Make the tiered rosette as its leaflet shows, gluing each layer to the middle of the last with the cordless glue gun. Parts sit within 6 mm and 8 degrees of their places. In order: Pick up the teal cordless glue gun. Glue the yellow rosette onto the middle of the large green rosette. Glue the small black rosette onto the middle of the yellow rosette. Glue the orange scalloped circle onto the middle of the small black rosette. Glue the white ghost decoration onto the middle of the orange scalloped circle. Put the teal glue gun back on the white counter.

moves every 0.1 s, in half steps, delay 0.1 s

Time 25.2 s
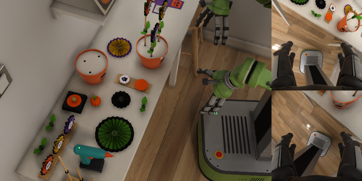C558 R571773486481590462464530588126t518426647i518574647m482574647r482426647e651751506 L559773417462588528498470595126t518574647i518426647m482426647r482574647e643762414

hold
B501503497
B505511490
B510521481
B515531472
B520540464
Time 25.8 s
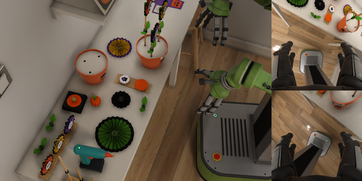C558 R569773483479590462469530590126t518426647i518574647m482574647r482426647e649751498 L553773415463588529504470595126t518574647i518426647m482426647r482574647e637762406

B524548457
B526553452
B528556448
B530558447
B530557447
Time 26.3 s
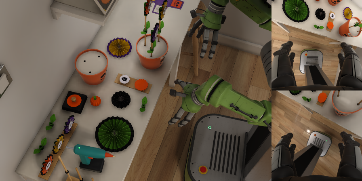C558 R557773468472590467486530594126t518426647i518574647m482574647r482426647e639751469 L529773403469588536521470593126t518574647i518426647m482426647r482574647e610762381

B528555449
B525550453
B522544460
B518537467
B513528475
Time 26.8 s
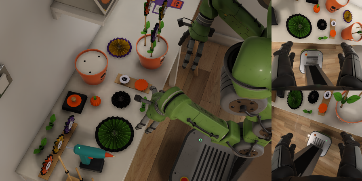C558 R544773458468590472501530595126t518426647i518574647m482574647r482426647e628751448 L507773399476588540535469589126t518574647i518426647m482426647r482574647e586762366

B508517484
B503507493
hold
hold
hold
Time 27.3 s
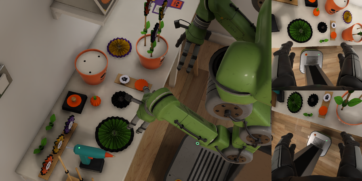C558 R542773457467590473504530595126t518426647i518574647m482574647r482426647e623751440 L502773399477588541539470587126t518574647i518426647m482426647r482574647e577762360

hold
hold
R499504508504506498500t500503500i500498500m500498500r500502500 L476516498494488502500t500497500i500503500m500503500r500497500e495500492
R502508524508512495500t500503501i500495502m500495502r500505502 L456532499486476507500t500492500i500509500m500509500r500491500e489504487
R504510534512516495500t500514504i500479505m500479505r500521505 L444540498481470509500t500488500i500512500m500512500r500488500e479510486
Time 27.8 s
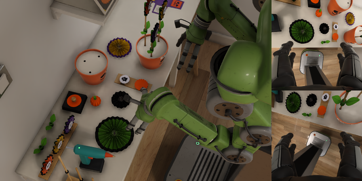C558 R542774458467591476508528596126t518428647i518572647m482572647r482428647e623751441 L498776398474589537534473590126t518572647i518428647m482428647r482572647e577762360

R505512538514520495500t500502499i500497499m500497499r500503499 L437542495479464512500t500490500i500511500m500511500r500489500
R507512540514520493500t500509502i500486503m500486503r500514503 L437542491479460512500t500492500i500511500m500511500r500489500
R509510539514520493500t500495498i500508497m500508497r500492497 L441538488479460512500t500494500i500511500m500511500r500489500
R511510539514520493500 L447534486477462514500t500495500i500510500m500510500r500490500
R511508539516522493500 L453532485477462514500t500494500i500504500m500504500r500496500
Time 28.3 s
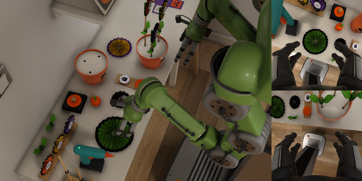C558 R544777470470595494528515595116t518433648i518565648m482565648r482435648e623753441 L480788395457590503499496600091t518556647i518448647m482448647r482552647e567766359

R513506537516520493500 L459528485477460514500t500493500i500504500m500504500r500496500
R515506535514520493500i500502499m500502499r500498499 L465524485477460512500t500501500i500506500m500506500r500494500
R514504531512518493500 L473520486477462512500t500490500i500523498m500523498r500477498
R512502525510514495500 L479518486477462512500t500498500i500500499m500500499r500500499
R509502515508508497500 L485514487477462512500t500498499i500493500m500493500r500507500
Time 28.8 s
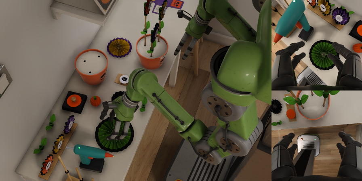C558 R547779479476597509544503590122t518431647i518569647m482569647r482431647e623754441 L472794390453583471466513593068t518547647i518463646m482463646r482537646e559768363

R507500510504504498500 L489512489477462512500
R504500504502502498500 L491510489479462512500
L491508491479460514500i500499500m500499500r500501500
L487508491479462516500
L483508491481464517500
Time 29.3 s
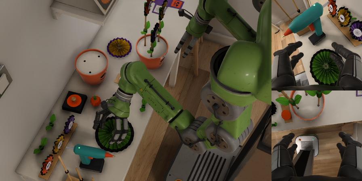C558 R549779481478597512547500588122t518431647i518569647m482569647r482431647e623754441 L468797386461567436430524567080t518548646i518452647m482452647r482548647e547767373

L479506491483466517500
L477506492483468519500
L473506492486470521500
L469506492486472521500
L465508491486472523500
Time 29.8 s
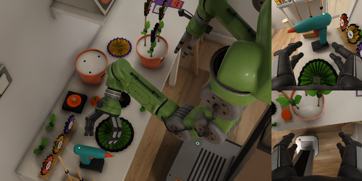C558 R548779481478597512547500588122t518431647i518569647m482569647r482431647e623754441 L462798384472551418411518542080t518548646i518452647m482452647r482548647e538765382

L463510491488474525500
L465510493490476523500
L471508494491480519500
L482504495493486515500
L490502497497492510500
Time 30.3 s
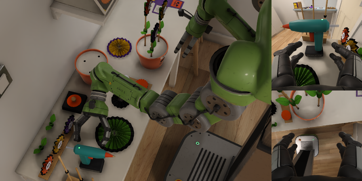C558 R548779481478597512547500588122t518431647i518569647m482569647r482431647e623754441 L453801382484536408402503519080t518548646i518452647m482452647r482548647e523759392

hold
hold
hold
hold
hold
hold
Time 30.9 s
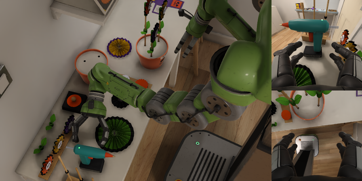C558 R548779481478597512547500588122t518431647i518569647m482569647r482431647e623754441 L452801382485535407401500516080t518548646i518452647m482452647r482548647e520758393

hold
hold
R504498498
hold
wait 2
L502506478498504500500t500494500i500505500m500505500r500495500
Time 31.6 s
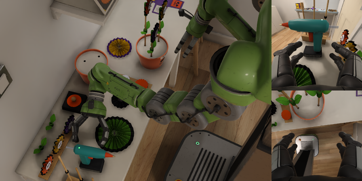C558 R549779481478597512547500588122t518431647i518569647m482569647r482431647e623754441 L452801382485535407401500516080t518548646i518452647m482452647r482548647e520758393

L503514458498508500500
L500516452i500505500m500505500r500495500
L495512456t500495500i500505500m500505500r500495500
L495512464500502500500t500495500i500505500m500505500r500495500
L496510470t500495500i500505500m500505500r500495500
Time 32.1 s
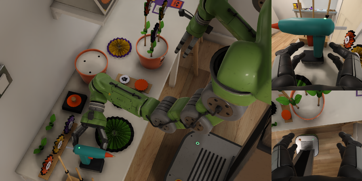C558 R549779481478597512547500588122t518431647i518569647m482569647r482431647e623754441 L451805371481534408402500520063t518539646i518460647m482460647r482540647e524762387

L499504484t500495500i500505500m500505500r500495500
Lt500495500i500505500m500505500r500495500
Lt500496500i500505500m500505500r500495500
Lt500496500i500505500m500505500r500495500
Lt500496500i500505500m500505500r500495500
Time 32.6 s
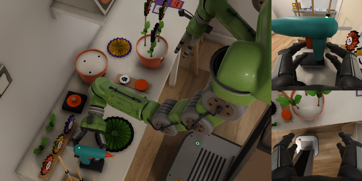C558 R549779481478597512547500588122t518431647i518569647m482569647r482431647e623754441 L451805369481534408402500521051t518533646i518466647m482466647r482534647e525763385

Lt500496500i500505500m500505500r500495500
Lt500496501i500500499m500505500r500495500
Lt500501501i500499500m500505500r500495500
Lt500501500m500505500r500499500
L502500498m500505500r500501500
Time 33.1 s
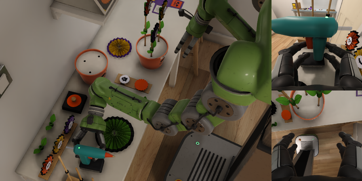C558 R549779481478597512547500588122t518431647i518569647m482569647r482431647e623754441 L451805369481534408402500521048t518530647i518466647m482474647r482529647e525763386

Lm500505500
Lm500505500
Lm500505500
Lm500505500
Lm500505500
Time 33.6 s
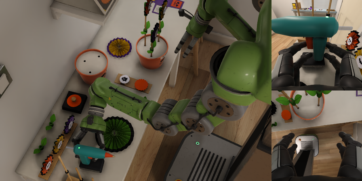C558 R549779481478597512547500588122t518431647i518569647m482569647r482431647e623754441 L451805369481534408402500521047t518530647i518466647m482481647r482530647e525763385

Lm500505500
Lm500505500
Lt500497499i500505499m500504498r500495499
Lt500493498i500510498m500509496r500489497
Lt500491498i500512497m500511495r500487496
Lt500493499i500510498r500488497
Li500507499
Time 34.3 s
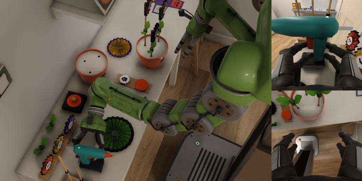C558 R549779481478597512547500588122t518431647i518569647m482569647r482431647e623754441 L451806369481534408402501521041t518528646i518470646m482485646r482528646e525763385

Lm500510496
Lr500490498
L502498500
L502488504
L505472508
L509454509500502502500
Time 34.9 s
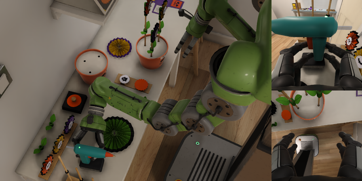C558 R549779481478597512547500588122t518431647i518569647m482569647r482431647e623754441 L451804369481534408402501521040t518527646i518471646m482484646r482528646e525763385

L511442513500506504500
L510448505501516512500
L508464493503524520500
L509482483504530524500
L511492483504536526500
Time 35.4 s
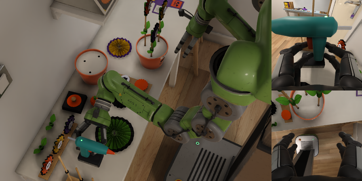C558 R549779481478597512547500588122t518431647i518569647m482569647r482431647e623754441 L453793370464534413407489534040t518527646i518471646m482484646r482528646e535766380

L513494487506538528500
L517488491506538528500
L524484496506538528500
L528480502506538530500
L533476508506538530500
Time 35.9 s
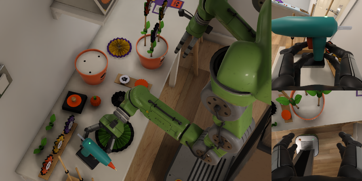C558 R549779481478597512547500588122t518431647i518569647m482569647r482431647e623754441 L456790368429525434430465562040t518527646i518471646m482484646r482528646e558770363

L539472509506538528500
L541470517504538526500
L540472527504540524500
L537474541503542520500
L534478554501544516500
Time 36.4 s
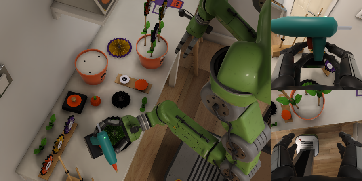C558 R549779481478597512547500588122t518431647i518569647m482569647r482431647e623754441 L467781376405507470471447580040t518527646i518471646m482484646r482527646e579764341

L529482566497546512500m500510497
L526488578494546506500
L524496586492546503500
L523500593492546501500
L529504594490548499500
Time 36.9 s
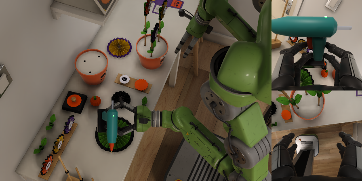C558 R549779481478597512547500588122t518431647i518569647m482569647r482431647e623754441 L473779396400502508506450586040t518527646i518471646m482483647r482527646e581760332

L535506594490548499500
L543508591490548499500
L549510589490548497500
L556510584490546497500
L562510580490546499500
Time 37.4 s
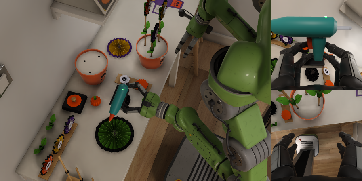C558 R549779481478597512547500588122t518431647i518569647m482569647r482431647e623754441 L487782424415507552545457578040t518527646i518471646m482483647r482527646e579759327

L566512575492548499500
L569514571492548499500
L573514565492548499500
L576514559492548499500
L580516550492548499500
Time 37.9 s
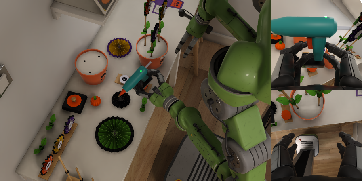C558 R549779481478597512547500588122t518431647i518569647m482569647r482431647e623754441 L505785442442513580571461558040t518527646i518471646m482483647r482527646e577758326

L579514542494548498500
L577514534497546490500
Re500502500 L570514527499544480500e514488527
L553512518504536470500
L533506510507526459500
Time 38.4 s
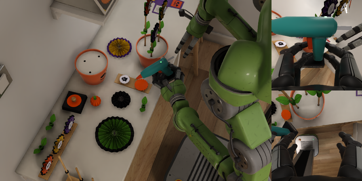C558 R549779481478597512547500588122t518431647i518569647m482569647r482431647e623754441 L528790451484519597583450524040t518527646i518470646m482483647r482527646e580755330

L520504505507522453500
L514498503504522452500
L518496499501526454500
L524494496497530458500
L527492492495532462500
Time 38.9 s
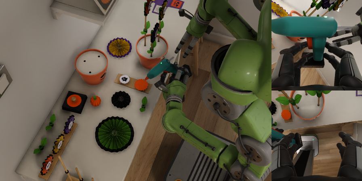C558 R549779481478597512547500588122t518431647i518569647m482569647r482431647e623754441 L535790451512518598560421508040t518527646i518470646m482483647r482527646e583757340

L529490486494534466500
L527490480492534471500
L522486478492532473500
L517486483494526478500
L511488487497518486500
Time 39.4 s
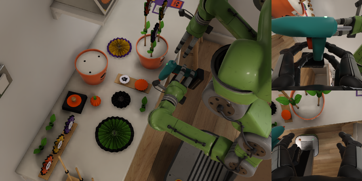C558 R549779481478597512547500588122t518431647i518569647m482569647r482431647e623754441 L544787446545517588536407500040t518527646i518470646m482483647r482527646e579759349

L504490494499510492500
L498494498
L498498500
hold
hold
B500503502
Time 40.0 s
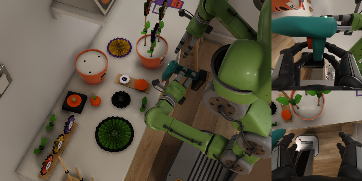C558 R549779481478597512547500588122t518431647i518569647m482569647r482431647e623754441 L546786445551516584531405499040t518527646i518470646m482483647r482527646e577760352

Lr500492498 B501512507
B503523513
B504533518
B505542523
L495498492500500498500 B506550528
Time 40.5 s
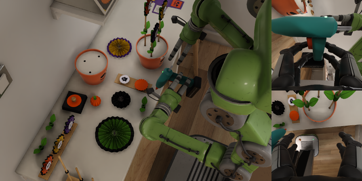C558 R539779470477597511543500590122t518431647i518569647m482569647r482431647e616754435 L538786434547516587532405500040t518527646i518470646m482483647r482527646e574760344

B506556532
B506559533
B507561534
B507561534
B506559534
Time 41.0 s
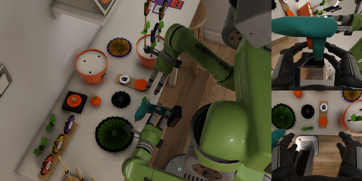C558 R514779435476597508531500595122t518431647i518569647m482569647r482431647e595754411 L517786399536516592531405504040t518527646i518470646m482483647r482527646e564760315

B505555531
B505549527
B505541523
B504532518
L503500508 B503522513
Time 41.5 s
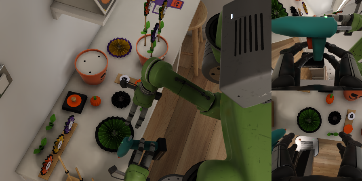C558 R495779401475597506521499598122t518431647i518569647m482569647r482431647e577754384 L502786365526515595530405507040t518527646i518470646m482483647r482527646e558760285

B501511506
hold
hold
R502500504
hold
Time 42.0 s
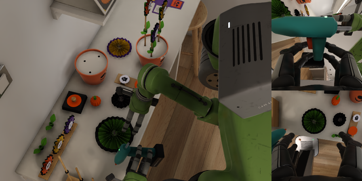C558 R494779399475597505520500598122t518431647i518569647m482569647r482431647e576754381 L501786363525516595530405508040t518527646i518470646m482483647r482527646e557760282

hold
hold
hold
Re490516503 Le500498500
Re486526503 Le500496500
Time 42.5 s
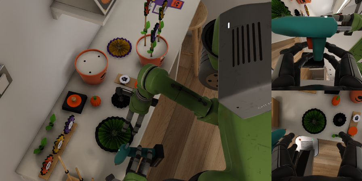C558 R494779398475597505519500598122t518431647i518569647m482569647r482431647e576754381 L501786362525516596530405508040t518527646i518470646m482483647r482527646e557760282

R500500504 L500498502
R494502525502506504500 L504498522496498498500
R488502551507512508500 L508496550492498497500
R500500498500500500500 L500498498500500500500
hold
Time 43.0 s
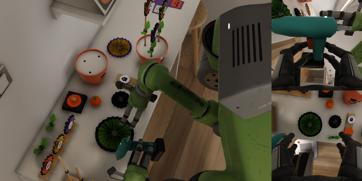C558 R492779404472596508524499597122t518431647i518569647m482569647r482431647e572759380 L502786368525519595529405511040t518527646i518470646m482483647r482527646e556759280

L499500486
hold
hold
R496502502
R471510508500504504500
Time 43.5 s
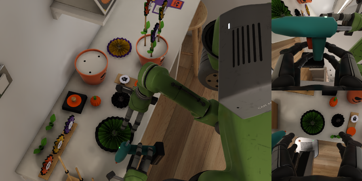C558 R493779400474596506521499598122t518431647i518569647m482569647r482431647e574758381 L501786364525517595530405509040t518527646i518470646m482483647r482527646e557759281

R443518516503506510500 L500498504
R424524532503508514500 L504498528496498498500
R417528546505512516500 L508498554490498497500r500493499
R433520571507516518500 L507498566488498497500
R457510593511518517500 L505498570488496497500
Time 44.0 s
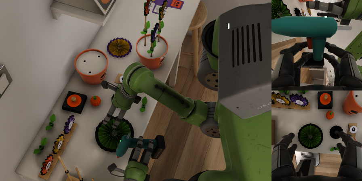C558 R475785409465593511529499596122t518431647i518569647m482569647r482431647e563763383 L502787372524522595528405514040t518527646i518470646m482483647r482527646e555759279

R476504604511520515500 L503500570488496497500
R486500607511520515500 L497502570488496497500
R490498609513520513500 L491504569488496497500
R490498611513522513500 L487506567488498497500
R490498611513524513500 L483510567488498497500
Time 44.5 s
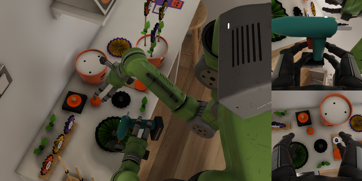C558 R469786441457586528548496587122t518431647i518569647m482569647r482431647e553766386 L501789393523533592524407527040t518527646i518470646m482483647r482527647e541761282

R490500609511526511500 L479510566488496497500
R490498609511528511500 L478510558490496497500
R490500609509530513500 L481508547492498499500
R490500607509532513500 L488506531494498498500
R492502605509536511500 L495502516
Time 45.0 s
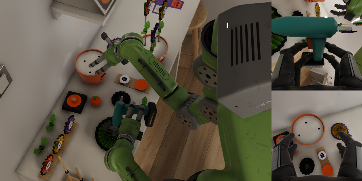C558 R466787469457579543568496574122t518431647i518569647m482569647r482431647e546767392 L496792408522539589522409535040t518527646i518470646m482483647r482527647e532762291

R493502603507538512500 L498500504
R495504599505536512500 L500498498
R499510592503536510500
R504514586500538506500
R512522577496538504500
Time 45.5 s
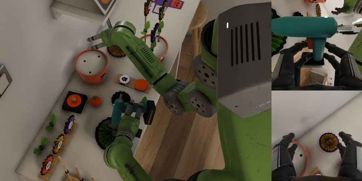C558 R464789497468575558588501547122t518431647i518569647m482569647r482431647e536764404 L495792409522540589521409536040t518527646i518470646m482483647r482527647e530762293

R517528565492538503500
R522534551488536499500
R525538536484532497500
R525540518478530496500
R527540506475526494500
